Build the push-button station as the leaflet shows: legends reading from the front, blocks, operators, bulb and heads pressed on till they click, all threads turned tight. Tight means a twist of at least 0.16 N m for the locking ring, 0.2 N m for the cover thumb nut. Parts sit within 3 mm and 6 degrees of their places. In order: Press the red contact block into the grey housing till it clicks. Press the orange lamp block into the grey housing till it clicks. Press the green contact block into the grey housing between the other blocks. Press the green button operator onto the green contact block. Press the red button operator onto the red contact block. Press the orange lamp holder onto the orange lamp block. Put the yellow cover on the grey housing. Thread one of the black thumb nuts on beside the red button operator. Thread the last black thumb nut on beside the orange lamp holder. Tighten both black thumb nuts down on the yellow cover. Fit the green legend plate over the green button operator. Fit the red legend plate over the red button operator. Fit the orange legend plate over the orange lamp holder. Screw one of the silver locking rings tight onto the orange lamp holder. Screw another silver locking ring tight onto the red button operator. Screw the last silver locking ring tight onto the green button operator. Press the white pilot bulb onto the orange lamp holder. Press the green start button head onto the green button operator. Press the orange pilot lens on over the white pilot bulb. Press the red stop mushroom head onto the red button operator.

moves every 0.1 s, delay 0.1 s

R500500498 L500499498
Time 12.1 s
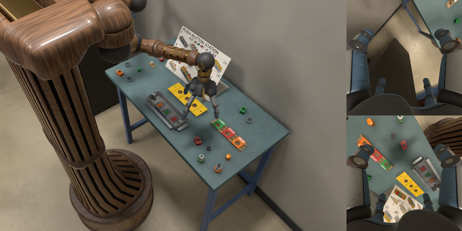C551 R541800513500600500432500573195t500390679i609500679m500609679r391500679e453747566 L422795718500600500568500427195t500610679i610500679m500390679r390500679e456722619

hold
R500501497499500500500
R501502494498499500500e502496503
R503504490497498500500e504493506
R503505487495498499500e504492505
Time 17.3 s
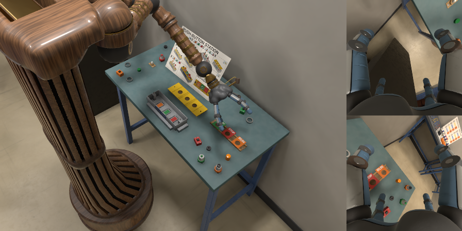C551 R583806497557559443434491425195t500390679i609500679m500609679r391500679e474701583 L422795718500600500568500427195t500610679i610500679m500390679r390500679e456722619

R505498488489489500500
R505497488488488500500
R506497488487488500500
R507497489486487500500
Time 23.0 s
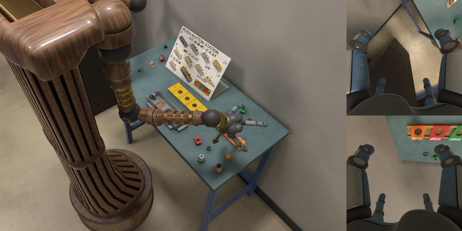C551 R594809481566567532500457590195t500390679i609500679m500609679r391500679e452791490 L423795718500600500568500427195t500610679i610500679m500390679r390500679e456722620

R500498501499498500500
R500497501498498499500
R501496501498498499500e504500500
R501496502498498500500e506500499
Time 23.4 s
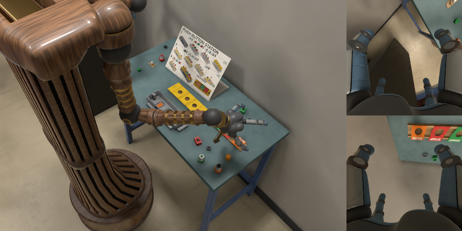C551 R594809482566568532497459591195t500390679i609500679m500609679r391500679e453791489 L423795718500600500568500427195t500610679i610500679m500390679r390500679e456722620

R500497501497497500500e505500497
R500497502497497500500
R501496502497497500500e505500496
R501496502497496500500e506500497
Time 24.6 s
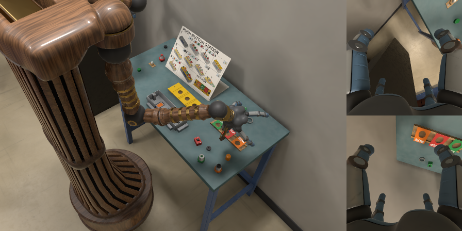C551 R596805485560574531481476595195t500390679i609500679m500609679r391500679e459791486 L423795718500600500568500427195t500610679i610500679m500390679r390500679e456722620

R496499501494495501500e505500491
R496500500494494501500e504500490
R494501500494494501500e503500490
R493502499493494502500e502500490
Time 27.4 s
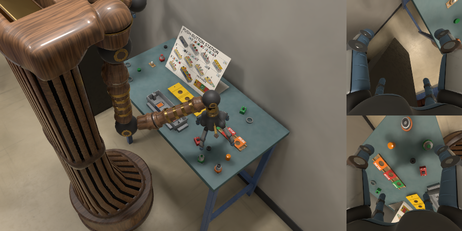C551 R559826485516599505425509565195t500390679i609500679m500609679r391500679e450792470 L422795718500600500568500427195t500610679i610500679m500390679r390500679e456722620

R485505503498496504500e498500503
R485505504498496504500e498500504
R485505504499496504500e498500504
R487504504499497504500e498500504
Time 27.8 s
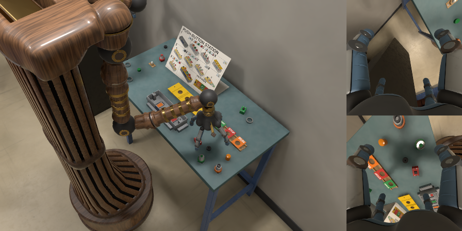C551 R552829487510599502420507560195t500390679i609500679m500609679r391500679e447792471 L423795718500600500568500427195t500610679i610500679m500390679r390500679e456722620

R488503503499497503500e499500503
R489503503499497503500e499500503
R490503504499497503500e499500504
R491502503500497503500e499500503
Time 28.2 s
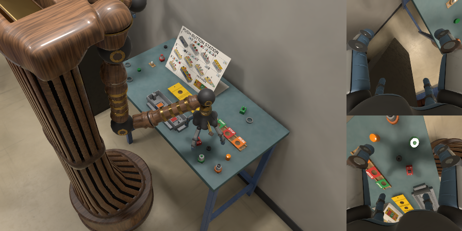C551 R546831489505600501417504556195t500390679i609500679m500609679r391500679e444792472 L422795718500600500568500427195t500610679i610500679m500390679r390500679e456722620

R491502502500498502500e499500502
R492501502500498502500e499500502
R493501502e501500503
R495501502499499501500
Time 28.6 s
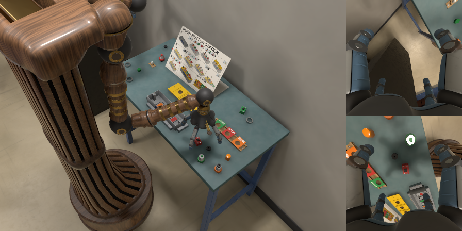C551 R543832490501600501415501552195t500390679i609500679m500609679r391500679e443792473 L423795718500600500568500427195t500610679i610500679m500390679r390500679e456722620

R496500501499499501500
R497500500
R498500500
hold
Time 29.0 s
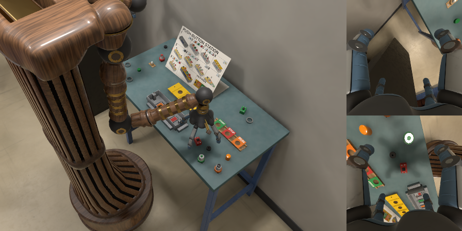C551 R541832491500600500414500551195t500390679i609500679m500609679r391500679e442792474 L422795718500600500568500427195t500610679i610500679m500390679r390500679e456722620

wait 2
Li502500500r498500500
Li510500496r490500496
Li517500492r483500492
Li522500488r478500488
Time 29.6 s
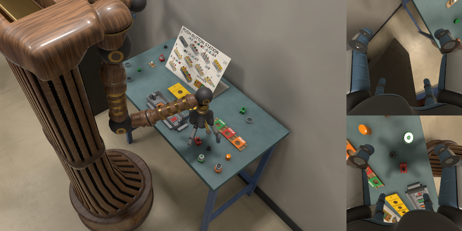C551 R541832491500600500414500551195t500390679i609500679m500609679r391500679e442792473 L422795718500600500568500427195t500610679i615500677m500390679r385500677e456722620

Li523500486r477500486
Li520500486r480500486
hold
Li507500494r493500494
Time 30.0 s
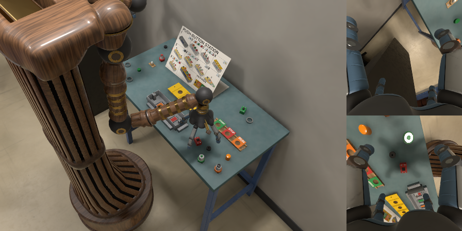C551 R541832491500600500414500551195t500390679i609500679m500609679r391500679e442792474 L422795718500600500568500427195t500610679i642500661m500390679r358500661e456722620

hold
Ri502500499r498500499
Ri511500496r489500496
Ri517500492r483500492
Ri524500487r476500487
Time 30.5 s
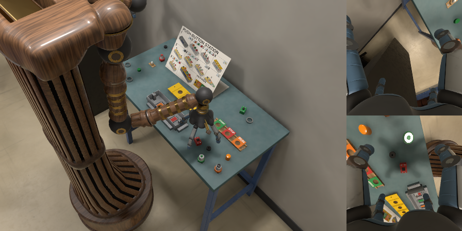C551 R541832491500600500414500551195t500390679i612500678m500609679r388500678e442792473 L422795718500600500568500427195t500610679i646500657m500390679r354500657e456722620

Ri525500484r475500484
Ri519500487r481500487
Ri511500491r489500491
Ri505500495r495500495
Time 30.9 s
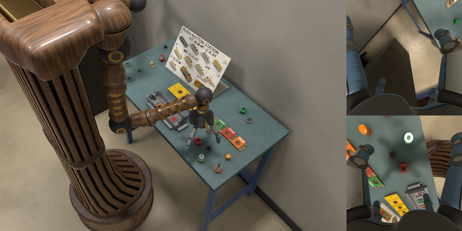C551 R541832491500600500414500551195t500390679i641500662m500609679r359500662e442792473 L422795718500600500568500427195t500610679i646500657m500390679r354500657e456722620

hold
Rt500505500m500495500r498500499 L500502495500498500500t500495500m500505500
R500499500501499500500t500510500m500490500 L501509487500495500500t500489500m500511500
Rt500512500m500488500 L502517478500489500500t500488500m500512500
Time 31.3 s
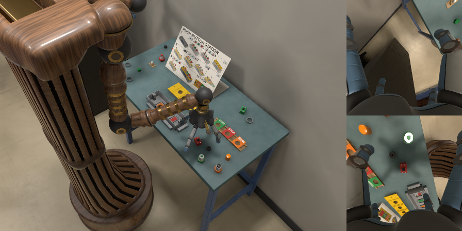C551 R541832491500600500414500551195t500391679i645500657m500608679r354500657e442792473 L423796718500600500569500428195t500609679i646500657m500391679r354500657e456722619

R499500499500499500500t500510500m500489500 L504524469500481500500t500490500m500511500
Rt500507500m500489500 L504527465501475500500t500494500m500511500e511508470
Rt500505500m500489500 L504528463500471500500t500495500m500511500e511505470
Rt500505500m500489500 L505529463500469500500t500495500m500511500e510504471
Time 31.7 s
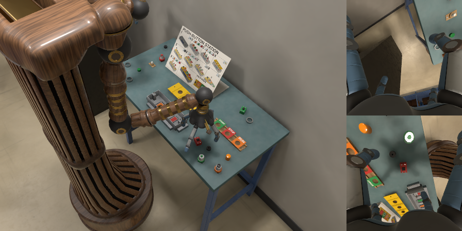C551 R541832491500600500413500550169t500405679i646500657m500594679r354500658e442792473 L424806706500600500586500449169t500595679i646500657m500406679r354500657e460726608

Rt500506500m500489500 L505530464500468500500t500494500m500511500e510503472
Rt500507500m500489500 L504529464500468500500t500493500m500512500e509501473
Rt500508500m500489500 L504528464499470500500t500492500m500512500
Rt500508500m500489500 L504527466499473500500t500492500m500512500
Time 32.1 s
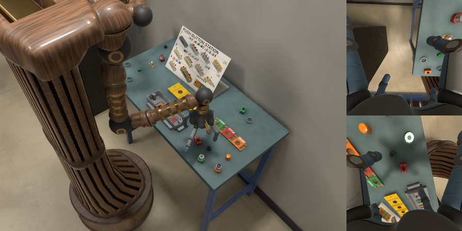C551 R541832491500600500413500550148t500413679i646500657m500580679r354500658e442792474 L427819689500600501600500497148t500588679i646500657m500420679r354500657e465728594

Rt500508500m500488500 L503524470500478501500t500492500m500512500
Rt500508500m500488500 L503519476500485501500t500492500m500512500
Rt500508500m500488500 L501513483500491500500t500492500m500512500
Rt500508500m500488500 L500508490499495500500t500492500m500512500
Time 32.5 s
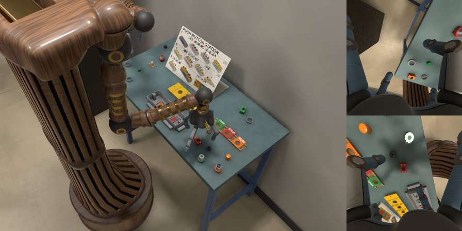C551 R541832491500600500413500550124t500423679i646500657m500567679r354500658e442792474 L429830676500600501595500531124t500577679i646500657m500434679r354500657e467728584

R499499500t500509500m500488500 L499503496t500490500m500512500
Rt500511500m500487500 L499500499500500500500t500489500m500512500
Rt500512500m500487500 Lt500488500m500513500
Rt500512500m500487500 Lt500488500m500513500
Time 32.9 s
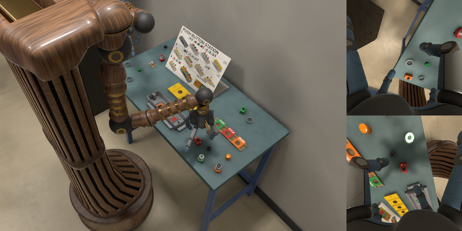C551 R541832491500600500413500550099t500434679i646500657m500552679r354500658e443792474 L429832674499600500593500536098t500566679i646500657m500448679r354500657e468728582

Rt500513500m500487500 Lt500487500m500513500
Rt500513500m500493500 L498500500t500487500m500506500
Rt500513499m500494499 L497500500t500487500m500506500
Rt500513499m500496499 Lt500487500m500504500
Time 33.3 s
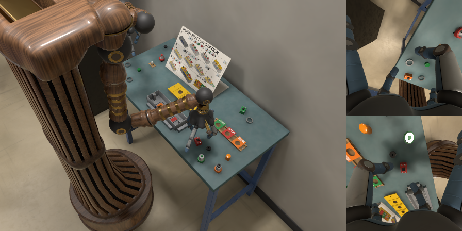C551 R541832491500600500413500550069t500450679i646500657m500538679r354500658e442792474 L429832673499600500593500536068t500550679i646500657m500462679r354500657e468728582

Rm500498500 Lt500493499m500502499
Rt500504498i500500501m500490496r501500501 Lt500494497i498500502m500511496r502500502
Rt500500501m500499500r500500499 Lt500498500i499500500m500501500r501500500
Rt500503501i500500501 Lt500498500m500502500
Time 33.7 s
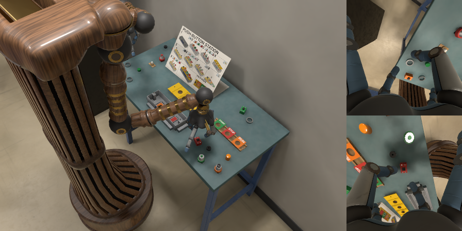C551 R541832491500600500413500550052t500462678i646500657m500534678r354500658e442792474 L429832673499600500593500536051t500538678i646500657m500467678r354500657e468728582

Rt500502501r499500499 Lt500493498i496500503m500509496r504500503
Rm500499500 Lt500500501i502500499m500498501r498500499e496510496
Rt500508496i498500502m500487495r499500499 Lt500499500i501500499m500500499r499500499e489524490
Rt500502500i501500499m500501500r497500497 Lt500501502i502500498m500493503r498500498e485531487
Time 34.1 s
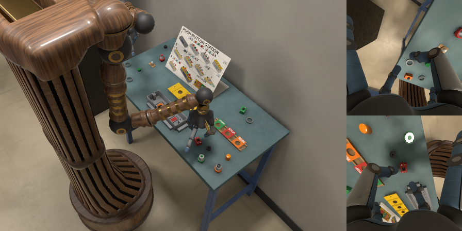C551 R541832491500600500413500550050t500464679i645500659m500533678r357500660e443792474 L429832674499600500593501536039t500533677i644500659m500474676r356500659e467730582

Rt500503499i501500499m500497499r498500498 Le483531488
Rt500497502i502500498m500507503r495500496 L499500500500500499500e482531490
Le480530491
Ri503500497 Lm500499500e478529492
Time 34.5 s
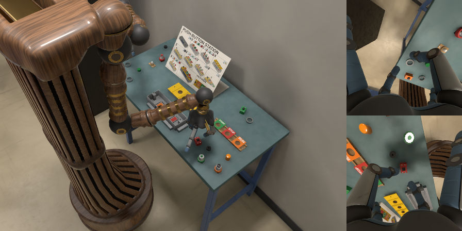C551 R541832491500600500413500550042t500468678i644500660m500530677r358500661e443792474 L429832673499600500593501536047t500534679i645500657m500467679r354500657e460744575

Le477528493
L498500500e477528495
Le476527496
Le475525497
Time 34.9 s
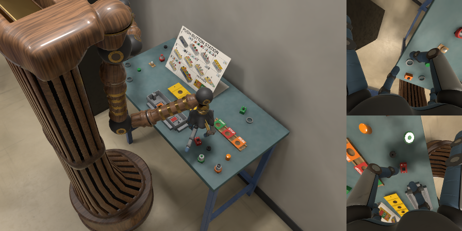C551 R541832491500600500413500550047t500466679i644500660m500533679r354500657e443792474 L429832674499600500593501536048t500534679i646500657m500467679r354500657e450756571

Le474523499
Le474523500
Le473522501
Le473520502
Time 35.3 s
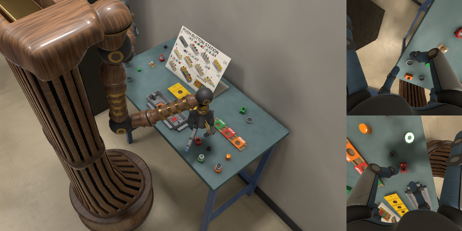C551 R541832491500600500413500550048t500466679i643500660m500533679r354500657e443792474 L429832674499600500593501536048t500534679i646500657m500466679r354500657e438767570

Le473518503
Le472517504
Le472516505
Le473515506
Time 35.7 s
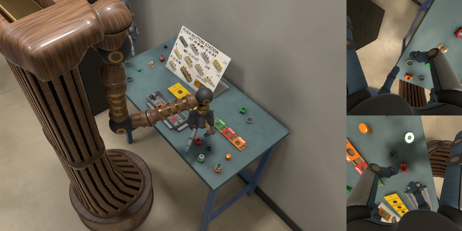C551 R541832491500600500413500550048t500466679i643500660m500533679r354500657e443792474 L429832673499600500593501536048t500534679i646500657m500466679r354500657e426776570

Le474513507
Le475511507
Le476510508
Le477509508
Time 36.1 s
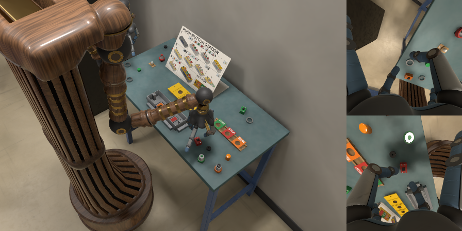C551 R541832491500600500413500550048t500466679i643500660m500533679r354500657e443792474 L429832674499600500593501536048t500534679i646500657m500466679r354500657e413782572

Le479508508
Le480506508
Le482505508
Le484504507
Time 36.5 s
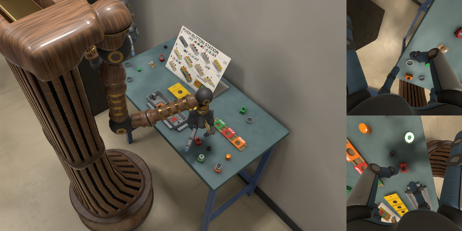C551 R541832491500600500413500550048t500466679i643500660m500533679r354500657e443792474 L429832674499600500593501536048t500534679i646500657m500466679r354500657e403786576

Le485504507
Le487503506
hold
L499499499
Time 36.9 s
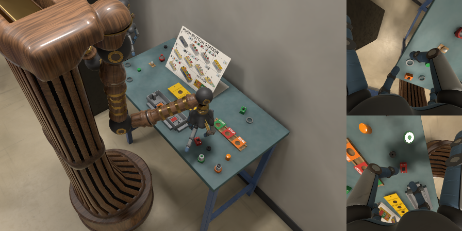C551 R541832491500600500413500550048t500466679i643500660m500533679r354500657e443792474 L429832674499600500593501536048t500534679i646500657m500466679r354500657e396788578

hold
hold
R499504501500508500500t500498500m500502500 L496502490500508500500t500501500m500498500
R499508503500518500500m500503500 L493504481500518500500t500502500
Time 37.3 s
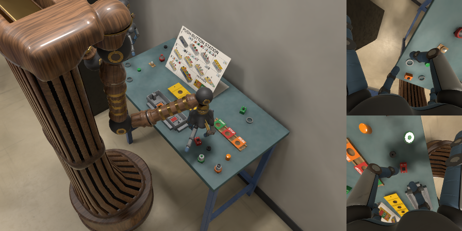C551 R541833491500600500414500551048t500466679i643500660m500533679r354500657e443792474 L429832673500600500594500534048t500534679i646500657m500466679r354500657e395788578

R499508502500528500500m500502500 L492505475500529500500
R499506502500536500500 L492505473499537499500
R499505502500540500500 L492505474499541499500
R499505502500541500500 L492505476499543500500
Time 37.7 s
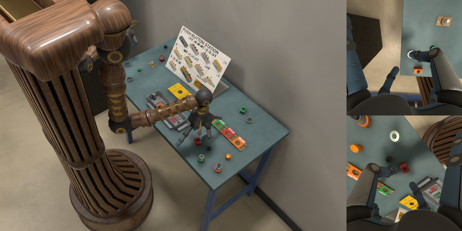C551 R541836493500600500447500585052t500464679i643500660m500535679r354500657e442792474 L426834662500600501599500487052t500536679i646500657m500465679r354500657e380791574

R500506502500542500500 L493506477499543500500
R500506502500542499500 L493506478499543500500
R500505502500541499500 L493504478499543500500
R499505502500540500500 L493504478499543500500e469498500
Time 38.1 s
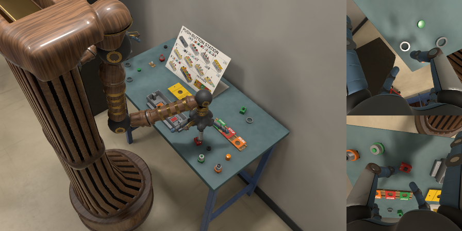C551 R541839494500600500510500599052t500464679i643500660m500535679r354500657e441792475 L423837652499600501569501427052t500536679i646500657m500465679r354500657e364792571

R499506501500537500500 L493505479499543499500e467496502
R499505502500531500500 L493505478499542499500e467495503
R499504501500522500500 L492505476499542500500e466493505
R500503501501514500500 L492505476499541500500e465491508
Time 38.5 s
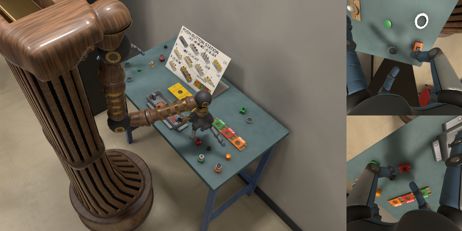C551 R541842495500600499559500581052t500464679i643500660m500535679r354500657e441792476 L420839642500600501509501400052t500536679i646500657m500465679r354500657e348790571

R500501500501507500500 L493505477499537500500e466490510
L493504478499532500500
L494503482499523499500
L496503487499514499500
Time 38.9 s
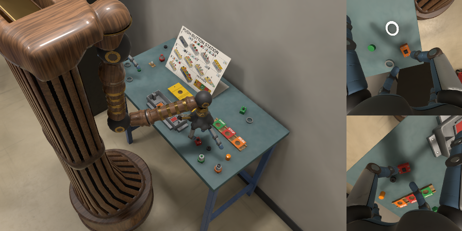C551 R541842495500600500566500575052t500464679i643500660m500535679r354500657e441792476 L417842633499600501456500410052t500536679i646500657m500465679r354500657e333786575

R499500499 L498501492499507500500
hold
hold
hold
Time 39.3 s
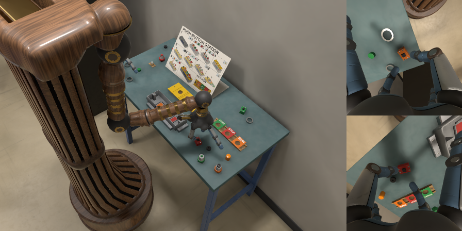C551 R541842495500600500566500575052t500464679i643500660m500535679r354500657e441792476 L417842630500600500447500415052t500536679i646500657m500465679r354500657e329784576

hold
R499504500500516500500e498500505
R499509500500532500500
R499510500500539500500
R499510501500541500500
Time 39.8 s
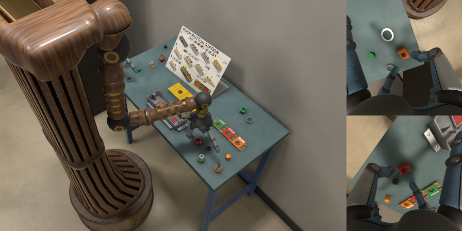C551 R541844495500600500583500556052t500464679i643500660m500535679r354500657e440792478 L417842630500600500447499415052t500536679i646500657m500465679r354500657e329784576

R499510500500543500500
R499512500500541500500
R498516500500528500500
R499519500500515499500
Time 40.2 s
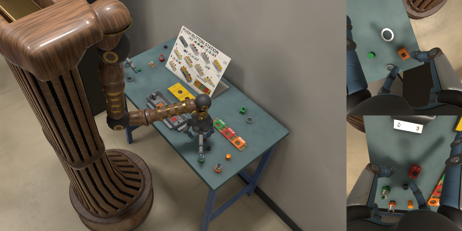C551 R541849496500600500600500495052t500464679i643500660m500535679r354500657e439792479 L417842630500600500447499415052t500536679i646500657m500465679r354500657e329784576

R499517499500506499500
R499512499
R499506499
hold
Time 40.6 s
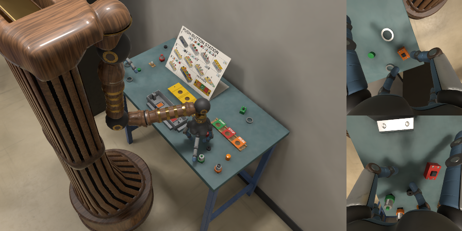C551 R541857496500600500598500481052t500464679i643500660m500535679r354500657e438791479 L417842630500600500447499415052t500536679i646500657m500465679r354500657e329784576

hold
hold
R500494499
R500488499500499500500
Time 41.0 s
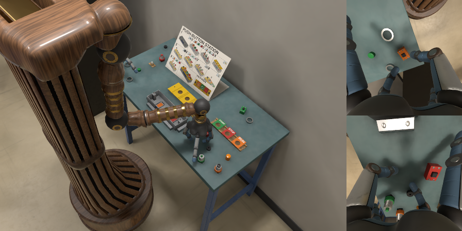C551 R541857496500600500598500482052t500464679i643500660m500535679r354500657e438791479 L417842630500600500447499415052t500536679i646500657m500465679r354500657e329784576

R501480501500496500500
R504474503500491500500
R513474512500483501500
R521478521500478501500
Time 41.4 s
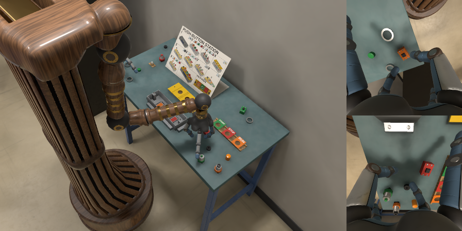C551 R542848497501600500600499492052t500464679i643500660m500535679r354500657e439792479 L416842630500600500447499415052t500536679i646500657m500465679r354500657e329784576

R525486525500479500500
R523494523500482500500
R517497518500487500500
R511498511501493500500
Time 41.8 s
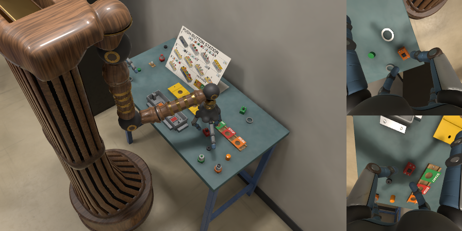C551 R553843508500600499597500522052t500464679i643500660m500535679r354500657e453792479 L417842630499600500447499415052t500536679i646500657m500465679r354500657e329784576

R505498505501497500500
hold
hold
hold
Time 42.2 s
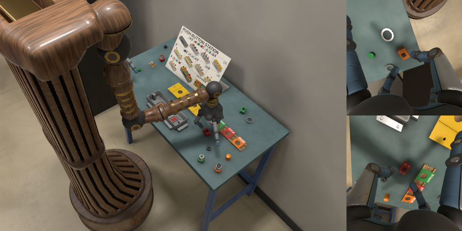C551 R555842510500600499596500527052t500464679i643500660m500535679r354500657e458792479 L417842630500600500447499415052t500536679i646500657m500465679r354500657e329784576

hold
hold
R498513502
R496525504
R496528503
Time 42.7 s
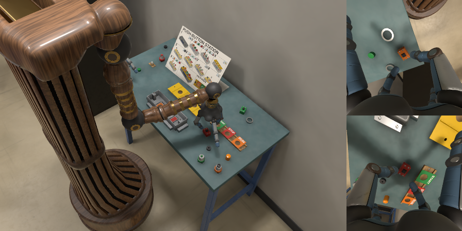C551 R554846511500600499596500527052t500464679i643500660m500535679r354500657e457792479 L417842630500600500448499415052t500536679i646500657m500465679r354500657e329784576

R498525501
R499520500501500499500
R499513500
R499506499
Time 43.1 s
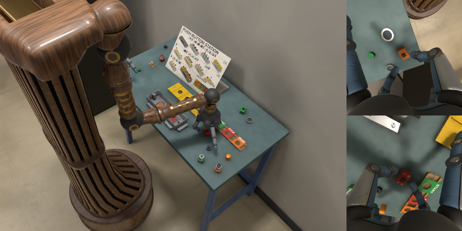C551 R554857512500600500596500527052t500464679i643500660m500535679r354500657e455792479 L417842630500600500447499415052t500536679i646500657m500465679r354500657e329784576

hold
hold
hold
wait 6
Re503500496
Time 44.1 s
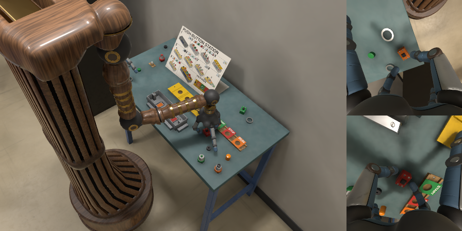C551 R554857512500600500596500527052t500464679i643500660m500535679r354500657e455792479 L417842630500600500448499415052t500536679i646500657m500465679r354500657e329784576

hold
hold
hold
hold
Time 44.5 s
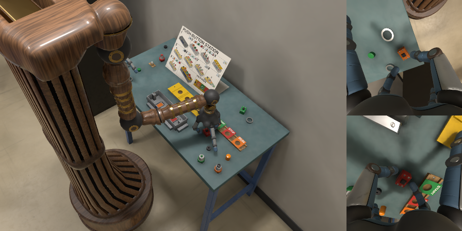C551 R554857512500600500596500527052t500464679i643500660m500535679r354500657e455792478 L417842630500600500447499415052t500536679i646500657m500465679r354500657e329784576

hold
hold
Re503500496
hold
R499500500500500500500
